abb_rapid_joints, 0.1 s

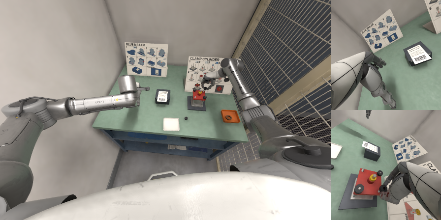R joints 34 39 -6 73 67 -79 -44, 705 -417 164, -1 1 -100, 65 76 0, 11, tips 15 32 134, 17 68 135, 7 49 67, -12 47 60. L joints 59 42 -77 112 29 -79 88, 644 81 208, 0 0 -100, -100 0 0, 104, tips 9 10 133, 25 -112 135, 6 -113 135, -11 -113 131. Torso joints 867. Base. Camera 130 -13 755, 57 -9 -82, -16 -99 0
T_ROB_R: MoveAbsJ [33.9,39.2,-5.9,73.3,66.6,-79.5,-44.1], vmax, fine, tool0;
T_ROB_R: g_MoveTo 10.6;
T_ROB_R: Set_thumb [15.5,31.8,133.9];
T_ROB_R: Set_index [17.1,68.3,134.8];
T_ROB_R: Set_middle [7.1,48.7,67.5];
T_ROB_R: Set_ring [-11.6,47.0,60.0];
T_ROB_L: MoveAbsJ [59.0,41.6,-76.6,111.7,28.5,-79.1,87.9], vmax, fine, tool0;
T_ROB_L: g_MoveTo 103.7;
T_ROB_L: Set_thumb [8.8,9.9,133.1];
T_ROB_L: Set_index [24.9,-112.5,134.8];
T_ROB_L: Set_middle [6.5,-112.5,135.3];
T_ROB_L: Set_ring [-11.4,-113.2,131.3];
Set_torso [866.8];
Set_base [0.0,0.0,0.0];

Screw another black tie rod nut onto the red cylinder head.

T_ROB_R: MoveAbsJ [34.1,39.0,-6.3,73.0,66.1,-79.0,-44.3], vmax, fine, tool0;
T_ROB_R: g_MoveTo 0.0;
T_ROB_R: Set_thumb [14.5,42.1,131.0];
T_ROB_R: Set_index [18.2,58.9,132.4];
T_ROB_R: Set_middle [7.1,48.8,67.4];
T_ROB_R: Set_ring [-11.1,46.5,60.4];
T_ROB_L: MoveAbsJ [59.0,41.6,-76.5,111.7,28.5,-79.2,87.9], vmax, fine, tool0;
